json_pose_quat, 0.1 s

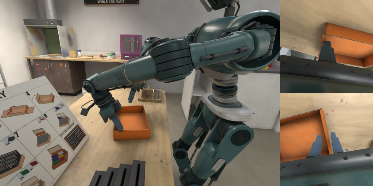R 457 -14 86, 29 4 -96, 16 -99 1, 26. L 473 214 57, -41 -6 -91, 17 -99 0, 0. Base. Camera 373 702 399, 4 -93 -36, -100 -5 2
{"right": {"position": [0.457, -0.014, 0.086], "rotation": [0.008, -0.986, -0.082, -0.146], "gripper": 0.026}, "left": {"position": [0.473, 0.214, 0.057], "rotation": [0.016, 0.974, 0.082, -0.209], "gripper": 0.000}, "base": [0.000, 0.000, 0.000]}

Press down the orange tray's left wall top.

{"right": {"position": [0.459, -0.013, 0.085], "rotation": [0.008, -0.986, -0.082, -0.145]}, "left": {"position": [0.473, 0.215, 0.061], "rotation": [0.018, 0.975, 0.081, -0.208], "gripper": 0.001}}
